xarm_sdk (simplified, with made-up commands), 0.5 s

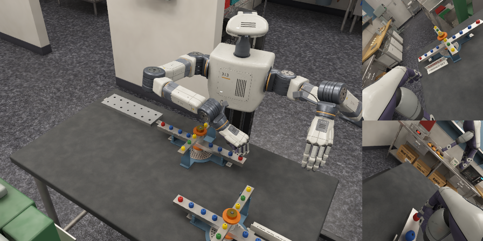R 511 149 83, 3 19 -98, 8 98 19, 0, tips 21 44 81, 17 49 125, 6 44 74, -10 40 66, -22 39 60. L 555 382 212, 0 0 -100, -100 0 0, 96, tips 15 12 123, 21 -106 124, 4 -106 125, -13 -107 122, -28 -104 102. Base. Camera 1465 308 971, -73 -32 -61, -41 91 2
right.set_servo_cartesian([510.9, 149.4, 83.4, 168.8, 0.5, 175.0])
right.set_gripper_position(0)
right.move_thumb(20.9, 43.9, 80.6)
right.move_index(17.1, 48.9, 124.9)
right.move_middle(5.7, 43.6, 74.2)
right.move_ring(-9.8, 40.5, 66.4)
right.move_little(-21.9, 38.9, 59.7)
left.set_servo_cartesian([554.5, 382.1, 212.3, -179.8, 0.0, -90.0])
left.set_gripper_position(850)
left.move_thumb(15.1, 12.0, 123.1)
left.move_index(21.1, -105.7, 124.2)
left.move_middle(4.0, -106.2, 125.3)
left.move_ring(-12.5, -106.9, 121.5)
left.move_little(-28.1, -104.4, 102.2)
base.move(0.0, 0.0, 0.0)

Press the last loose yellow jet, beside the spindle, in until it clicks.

right.set_servo_cartesian([511.4, 149.3, 115.5, 170.5, 0.3, 175.1])
right.move_thumb(20.8, 44.1, 80.6)
right.move_index(17.4, 47.5, 124.8)
right.move_middle(5.7, 43.5, 74.2)
right.move_ring(-9.8, 40.2, 66.7)
right.move_little(-21.9, 39.1, 60.0)
left.set_servo_cartesian([557.2, 383.0, 211.3, -180.0, 0.0, -90.0])
base.move(0.0, 0.1, 0.0)
